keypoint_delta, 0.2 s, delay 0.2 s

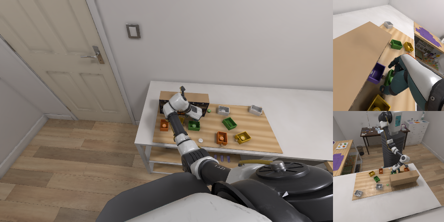R 169 675 488, 2 98 19, 100 0 -9, 41, tips 15 8 124, 15 85 126, 6 44 74, -10 41 64, -21 39 58. Base. Camera 745, 0 78 62, 100 0 0

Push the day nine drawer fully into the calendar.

R530506500504501500495501501t500500500i500500500m500500500r500500501l500500501 B500500500
